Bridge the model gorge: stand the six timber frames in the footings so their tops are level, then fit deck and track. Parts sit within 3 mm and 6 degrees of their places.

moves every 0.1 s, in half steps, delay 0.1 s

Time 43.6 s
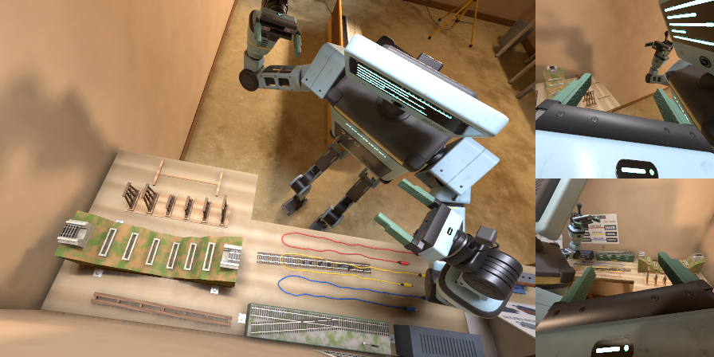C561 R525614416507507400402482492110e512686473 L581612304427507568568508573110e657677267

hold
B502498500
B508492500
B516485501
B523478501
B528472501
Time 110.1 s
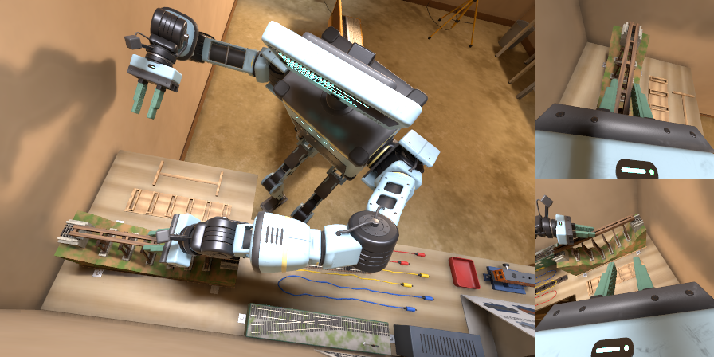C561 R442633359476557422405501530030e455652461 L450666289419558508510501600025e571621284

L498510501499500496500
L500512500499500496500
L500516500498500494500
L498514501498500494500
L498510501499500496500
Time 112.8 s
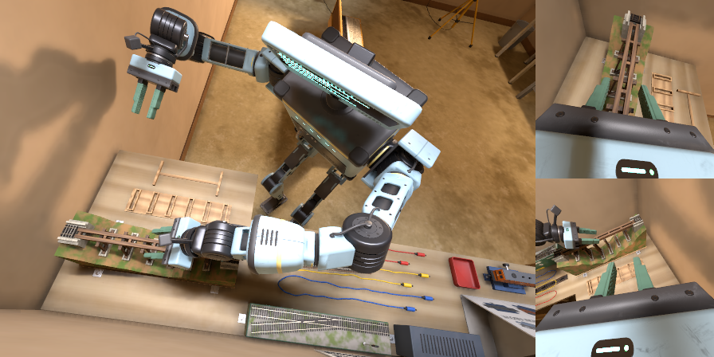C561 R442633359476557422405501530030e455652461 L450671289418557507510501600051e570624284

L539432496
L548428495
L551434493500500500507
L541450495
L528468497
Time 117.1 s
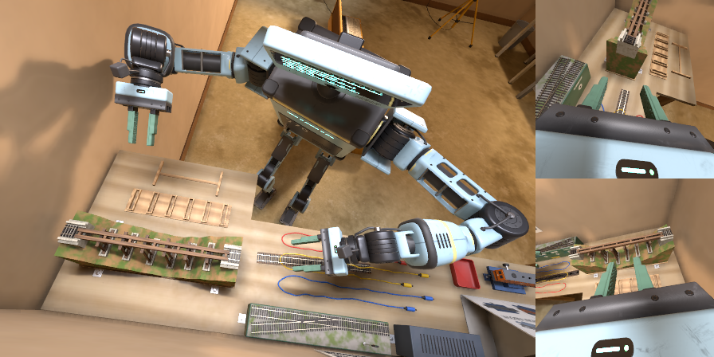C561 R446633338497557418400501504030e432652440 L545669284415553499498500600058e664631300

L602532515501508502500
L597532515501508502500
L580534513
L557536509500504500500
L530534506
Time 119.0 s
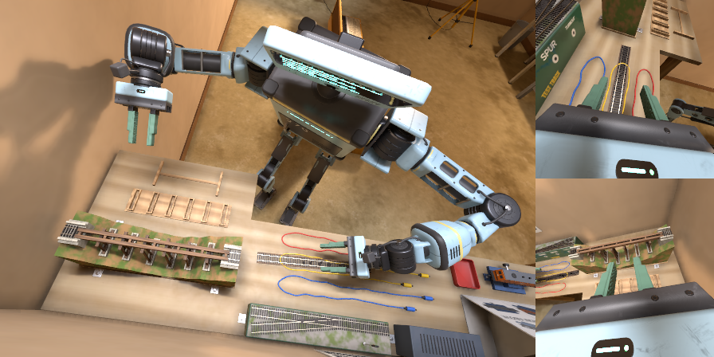C561 R446633338497557418400501504030e432652440 L570694287417556505506500600058e684647315

L496554495
L499542498
L500528500
L500518500
L500510500
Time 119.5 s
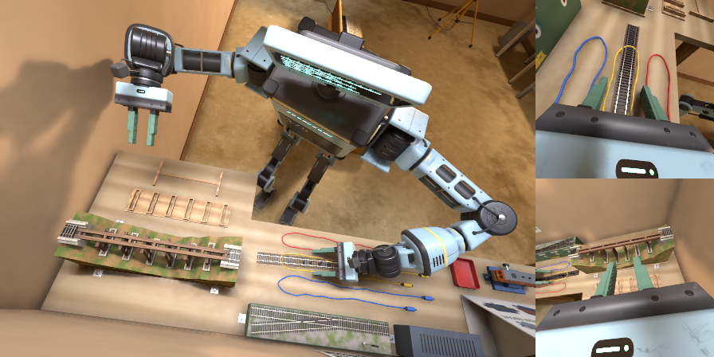C561 R446633338497557418400501504030e432652440 L569708287420559505506500600058e680647311

hold
L500500500
L500500500500500500460
L500500500500500500460
L500500500500500500460
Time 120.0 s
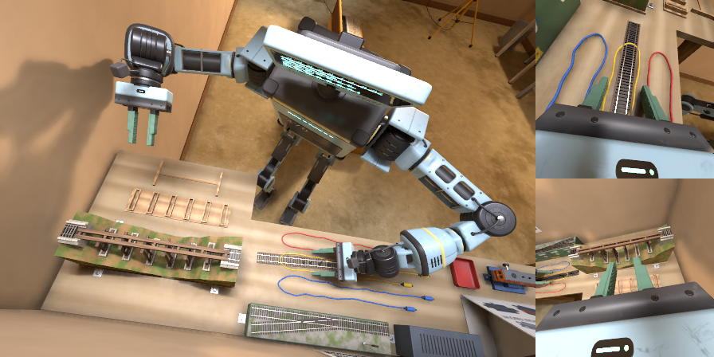C561 R446633338497557418400501504030e432652440 L569709287420559505506500600050e680647310

L500500500500500500460
L500500500500500500490
L500500500500500500490
L500500500500500500490
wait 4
L500484500
L500462500
L500436500
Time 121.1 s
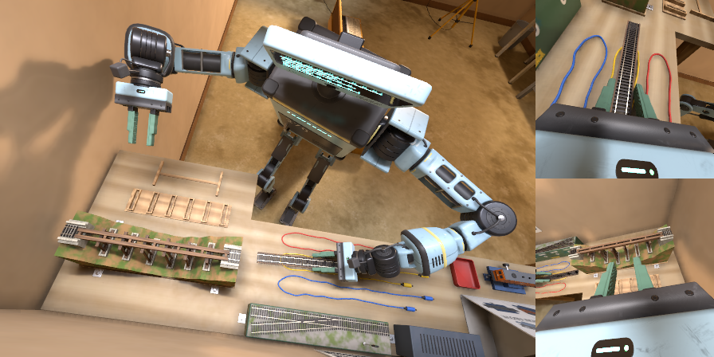C561 R446633338497557418400501504030e432652440 L569707287420559505506500600033e680647311

L500416500
L500404500
L496398500
L484396502
Re499500498 L473398502499500498500e484468485
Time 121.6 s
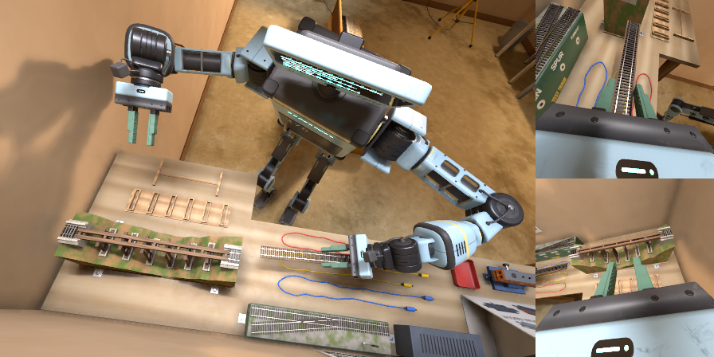C561 R446633338497557418400501504030e432652440 L569683287419559505506500600033e684644314

L467408502e474464478
L462422501
L446450503
L429474505
L410490506
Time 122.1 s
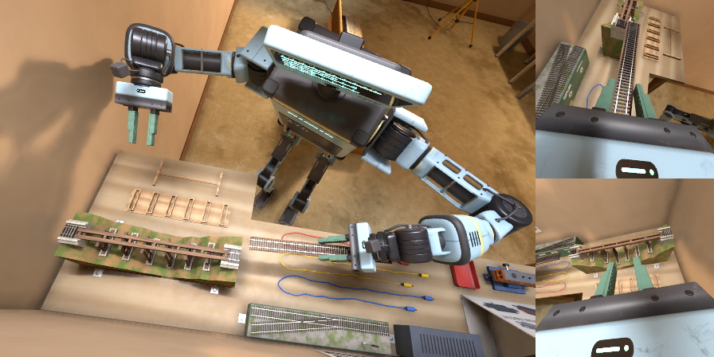C561 R446633338497557418400500504030e432652440 L557663287420560505506500600033e676636308

L400498508
L395500510501502502500
L394500508
L392500509498502501500
L392500509498502501500e395474476
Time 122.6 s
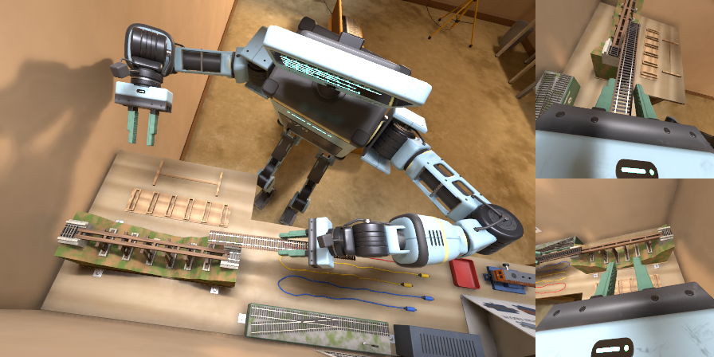C561 R446633338497557418400500504030e432652440 L530662289420560506507499600033e653627296

L394500508e396476484
L394500508501502502500e396482490
L395500510e393490495
L394500508500502500500
L392500509498502501500
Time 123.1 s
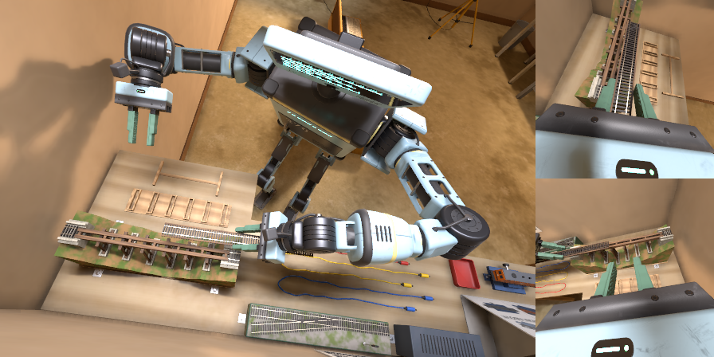C561 R446633338497557418400500504030e432652440 L501662292420560508510499600033e624622291

L392500509
L391500507
L393500506501500502500
L393500506
L397500505
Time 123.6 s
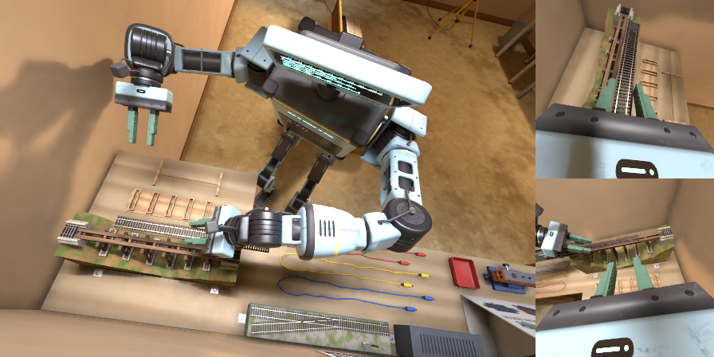C561 R446633338497558418400500504030e432652440 L472662294420559510511499599033e595626295

L414498505498500501500
L432498502
L455496500
L472496500
L487496499
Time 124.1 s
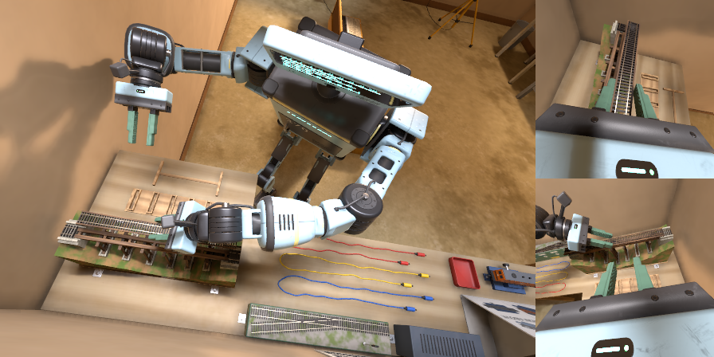C561 R446633338497557418400501504030e432652440 L453661295420559509511500599033e573633306

hold
hold
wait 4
L496510491
L492518479
L491522476
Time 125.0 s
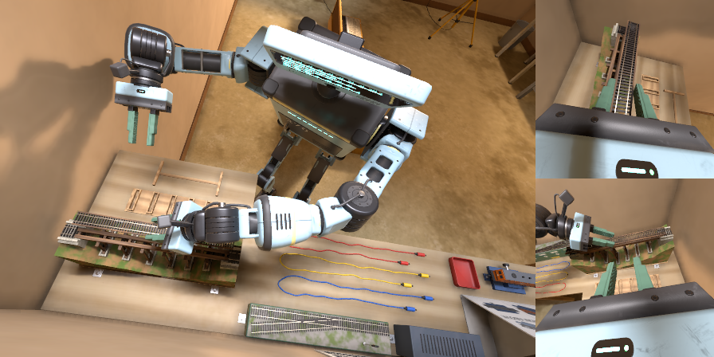C561 R446633338497557418400501504030e432652440 L452662294420559509511500599033e570634308

L491520476499500498500
L493518481
L496516489499500498500
L498516494499498496500
L499516498
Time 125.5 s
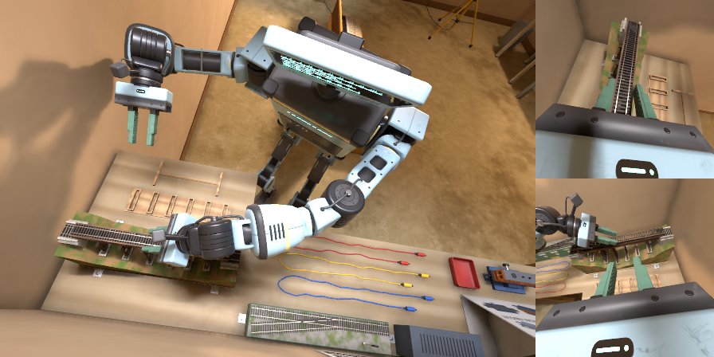C561 R446633338497557418400501504030e432652440 L450667289421560509511500599033e565639311

L498510501499500498500
L496506501
L494502502
L494502500
L496504500501500502500
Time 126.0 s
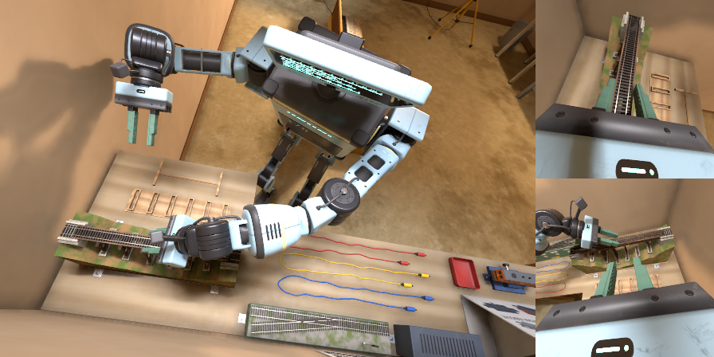C561 R446633338497557418400501504030e432652440 L449670289422562508511500599033e564640313

L498508501500500506500
L500508500
L502506499501500504500
L501504502501500502500
L501502502
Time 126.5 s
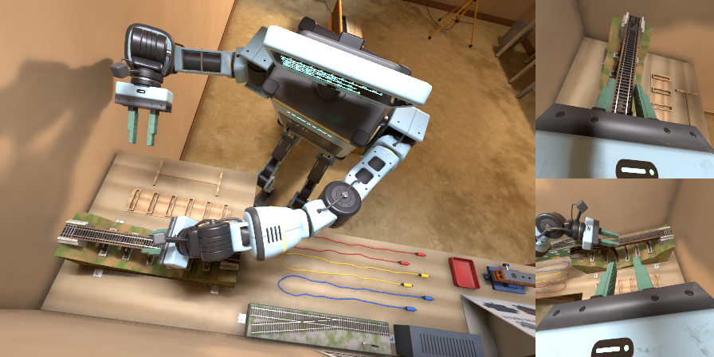C561 R446633338497557418400501504030e432652440 L449671289420559509511500599033e565641311

hold
hold
L500500500500500500524
hold
hold
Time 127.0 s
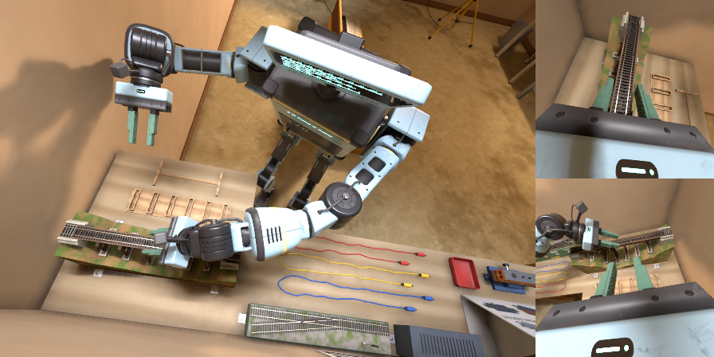C561 R446633338497557418400501504030e432652440 L449672289420559509511500599045e565641311

hold
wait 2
L506484498
L514466497
L528444496
L539432496
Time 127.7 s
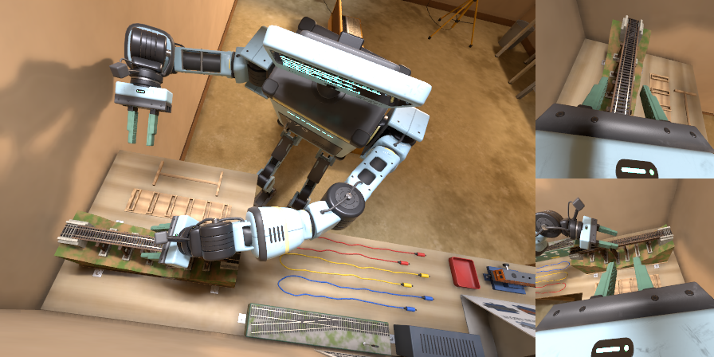C561 R446633338497557418400501504030e432652440 L450668289420559509511501599057e567639310

L549428494
L552434495e556448473
L543450495
L530468495
L515486499
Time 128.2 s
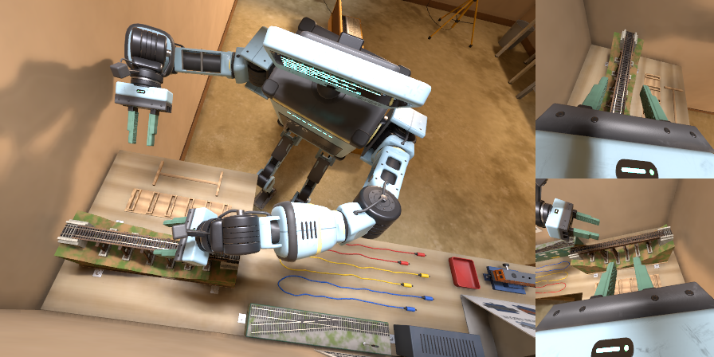C561 R446633338497557418400501504030e432652440 L462651288419559508511501599057e580627302

L504496500
hold
hold
hold
hold
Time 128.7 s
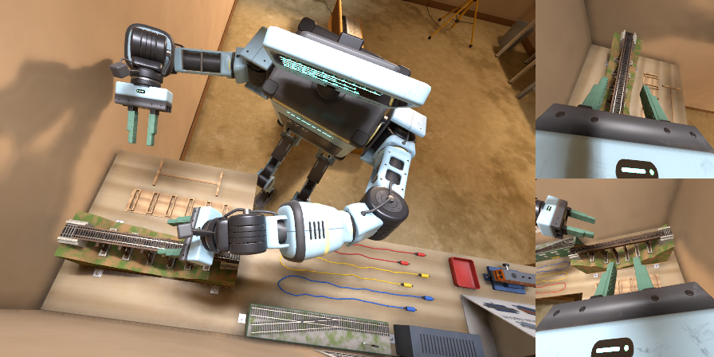C561 R446633338497557418400501504030e432652440 L464649287420559509511500599057e582626301

hold
hold
hold
hold
hold
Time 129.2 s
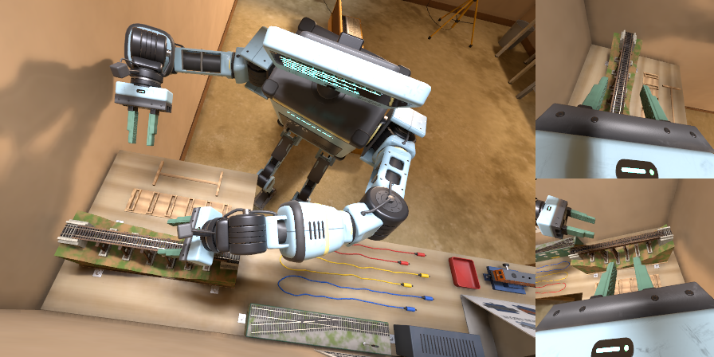C561 R446633338497557418400501504030e432652440 L464649287420559509511500599057e582626301

done
